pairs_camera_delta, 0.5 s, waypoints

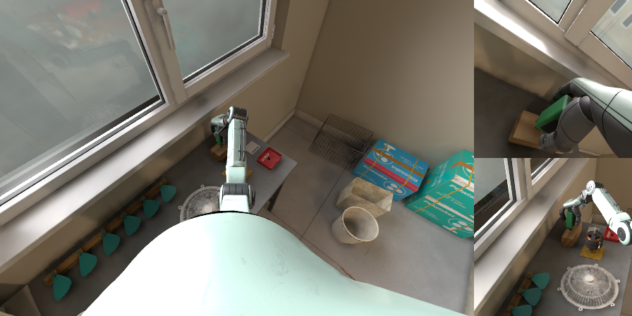R -87 -112 1014, 0 56 83, -58 -67 46, 68, tips 19 13 148, 31 100 150, 8 100 150, -13 48 80. Base. Head -8 56. Camera 935, 0 -56 -83

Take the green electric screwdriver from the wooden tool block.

position x=+0 y=+0 z=+0 grip=-23 thumb thumb_x=+0 thumb_y=+14 thumb_z=+0 index index_x=+0 index_y=-11 index_z=+0 middle middle_x=+0 middle_y=-12 middle_z=+0 ring ring_x=+0 ring_y=+0 ring_z=+0 | head pan=-0.1 tilt=+0.0
